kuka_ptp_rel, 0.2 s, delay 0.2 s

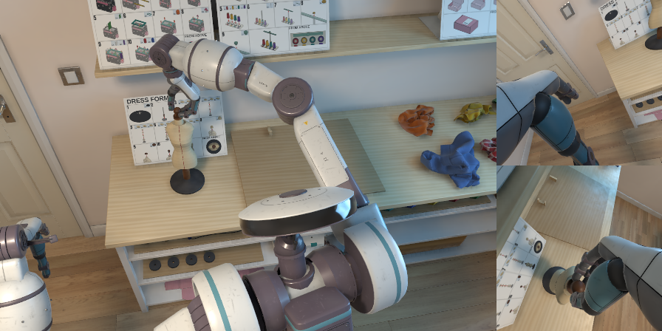R joints 147 1 -114 49 122 -101 159, 871 82 1201, 20 41 -89, -39 -80 -46, 19, tips 22 38 153, 34 78 154, 8 77 154. L joints 28 60 46 120 71 -103 7, 503 597 1106, 0 0 -100, -100 0 0, 119, tips 22 14 152, 30 -130 154, 6 -130 154. Torso joints 410. Base. Camera -305 301 2150, 63 -27 -73, -38 -92 1

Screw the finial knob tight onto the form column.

R: PTP_REL {A1 -0.14, A2 0.71, A3 0.68, A4 0.77, A5 -3.08, A6 1.38, A7 -16.00}
R: GRIP(23.1)
R: SET_thumb({thumb_x 0.1, thumb_y -1.0, thumb_z 0.1})
R: SET_index({index_x 0.3, index_y 0.9, index_z 0.0})
R: SET_middle({middle_x 0.0, middle_y 1.6, middle_z 0.2})
L: PTP_REL {A1 0.00, A2 -0.02, A3 0.03, A4 -0.10, A5 0.00, A6 0.02, A7 -0.09}
